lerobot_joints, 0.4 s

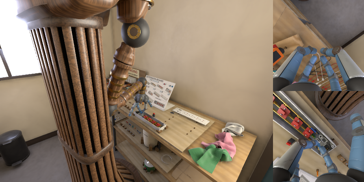R joints 57 -25 -69 114 -23 -103 -74, 427 -23 67, -1 0 -100, 20 98 0, 14, tips 0 -16 179, 132 0 168, 0 17 180, -132 0 168. L joints 89 79 -117 94 76 -64 0, 495 653 129, 0 0 -100, -98 18 0, 24, tips 0 22 179, 21 0 179, 0 -21 179, -22 0 179. Torso joints 510. Camera -393 -626 677, 72 58 -37, 63 -78 0
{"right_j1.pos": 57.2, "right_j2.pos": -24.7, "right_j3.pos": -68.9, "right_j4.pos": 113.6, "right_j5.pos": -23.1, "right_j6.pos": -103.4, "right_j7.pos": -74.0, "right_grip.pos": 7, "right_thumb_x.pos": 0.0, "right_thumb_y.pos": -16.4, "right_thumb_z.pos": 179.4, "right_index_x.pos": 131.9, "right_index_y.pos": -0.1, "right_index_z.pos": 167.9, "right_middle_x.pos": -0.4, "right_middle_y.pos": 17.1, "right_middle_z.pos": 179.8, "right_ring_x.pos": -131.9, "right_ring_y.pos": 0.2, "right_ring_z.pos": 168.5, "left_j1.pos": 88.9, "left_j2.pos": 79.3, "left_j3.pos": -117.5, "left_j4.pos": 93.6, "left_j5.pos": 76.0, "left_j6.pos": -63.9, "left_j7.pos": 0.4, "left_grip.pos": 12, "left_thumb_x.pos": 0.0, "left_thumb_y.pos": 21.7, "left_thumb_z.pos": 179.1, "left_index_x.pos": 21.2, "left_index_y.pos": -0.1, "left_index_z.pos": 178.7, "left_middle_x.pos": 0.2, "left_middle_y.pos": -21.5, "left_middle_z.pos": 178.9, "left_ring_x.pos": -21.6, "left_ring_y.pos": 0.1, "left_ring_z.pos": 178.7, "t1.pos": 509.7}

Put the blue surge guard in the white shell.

{"right_j1.pos": 57.1, "right_j2.pos": -24.4, "right_j3.pos": -68.3, "right_j4.pos": 111.7, "right_j5.pos": -22.7, "right_j6.pos": -102.2, "right_j7.pos": -73.6, "right_grip.pos": 0, "right_thumb_x.pos": 0.0, "right_thumb_y.pos": -12.3, "right_thumb_z.pos": 177.4, "right_index_x.pos": 132.6, "right_index_y.pos": -0.1, "right_index_z.pos": 168.4, "right_middle_x.pos": -0.4, "right_middle_y.pos": 10.3, "right_middle_z.pos": 176.4, "right_ring_x.pos": -131.8, "right_ring_y.pos": 0.2, "right_ring_z.pos": 168.5, "left_j1.pos": 88.9, "left_j2.pos": 79.3, "left_j3.pos": -117.5, "left_j4.pos": 93.6, "left_j5.pos": 76.0, "left_j6.pos": -63.9, "left_j7.pos": 0.4, "left_grip.pos": 12, "left_thumb_x.pos": 0.0, "left_thumb_y.pos": 21.7, "left_thumb_z.pos": 179.1, "left_index_x.pos": 20.7, "left_index_y.pos": -0.2, "left_index_z.pos": 178.4, "left_middle_x.pos": 0.2, "left_middle_y.pos": -21.6, "left_middle_z.pos": 178.9, "left_ring_x.pos": -21.6, "left_ring_y.pos": 0.0, "left_ring_z.pos": 178.7, "t1.pos": 509.7}
